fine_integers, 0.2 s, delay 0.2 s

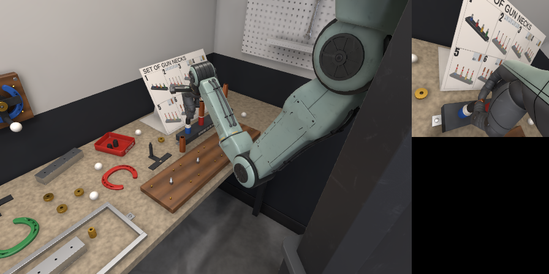R 617 234 111, 1 0 -100, 99 12 1, 0, tips 24 44 128, 25 67 131, 8 53 80, -13 50 72. Base. Camera -289 299 644, 81 -13 -57, -12 -99 5
61744,23383,11123,20821,23440,66,0,2398,4380,12838,2480,6681,13093,825,5283,7977,-1346,4969,7160,0,0,0

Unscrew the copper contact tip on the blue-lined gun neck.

61888,23617,11114,13526,28343,26,41,2398,5980,11938,2780,4981,11993,827,5383,7510,-1348,5120,6668,-1,0,1
